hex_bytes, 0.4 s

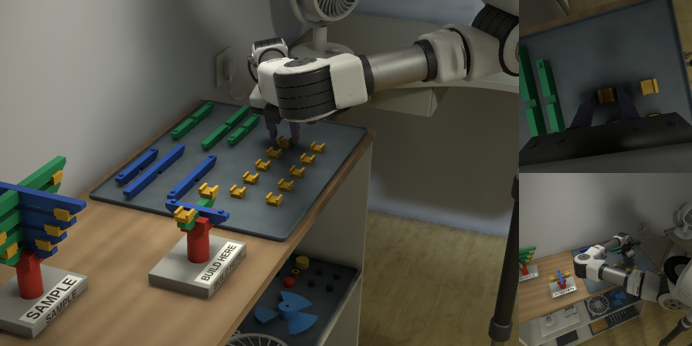R 58 783 1695, 15 93 35, 92 0 -40, 40. Base. Camera 814, 0 46 89, 100 -1 0

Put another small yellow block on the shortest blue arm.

7DC7FE850800800800A29800800800
